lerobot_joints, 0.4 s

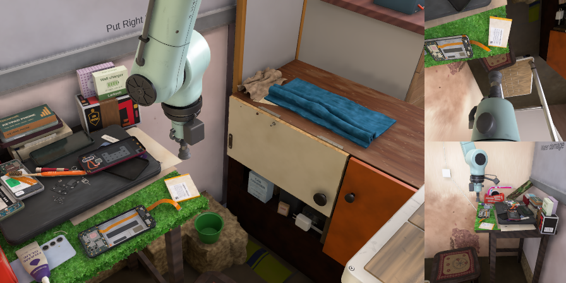R joints -32 57 -3 105 9 19 22, 737 134 136, -1 0 -100, 0 -100 0, 40. Camera 287 479 616, 58 -53 -62, -67 -74 1
{"j1.pos": -32.4, "j2.pos": 57.0, "j3.pos": -3.5, "j4.pos": 104.9, "j5.pos": 9.1, "j6.pos": 18.7, "j7.pos": 21.8, "grip.pos": 100}

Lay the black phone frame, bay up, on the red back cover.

{"j1.pos": -39.5, "j2.pos": 65.7, "j3.pos": -3.9, "j4.pos": 91.1, "j5.pos": 9.1, "j6.pos": 23.6, "j7.pos": 29.6, "grip.pos": 100}
